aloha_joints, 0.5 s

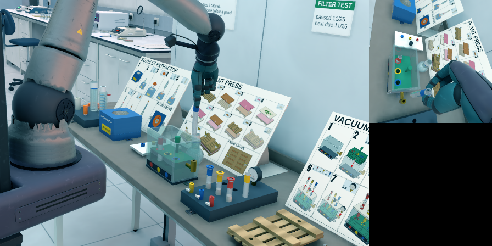R joints -13 28 -23 93 -136 -49 106, 574 28 1038, -10 -9 -99, 75 65 -14, 4, tips 15 33 124, 16 59 125, 7 45 63, -10 42 56, -22 42 51. Torso joints 700. Base. Camera -375 -707 1340, 74 61 -29, 65 -76 7
[-0.220, 0.485, -0.405, 1.620, -2.376, -0.850, 1.858, 0.04, 0.015, 0.033, 0.124, 0.016, 0.059, 0.125, 0.007, 0.045, 0.063, -0.010, 0.042, 0.056, -0.022, 0.042, 0.051, 0.700, 0.000, 0.000, 0.000]

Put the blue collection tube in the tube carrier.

[-0.287, 0.554, -0.322, 1.721, -2.285, -0.648, 1.830, 0.00, 0.016, 0.044, 0.121, 0.018, 0.048, 0.122, 0.006, 0.045, 0.063, -0.010, 0.043, 0.056, -0.021, 0.042, 0.050, 0.700, 0.000, 0.000, 0.000]
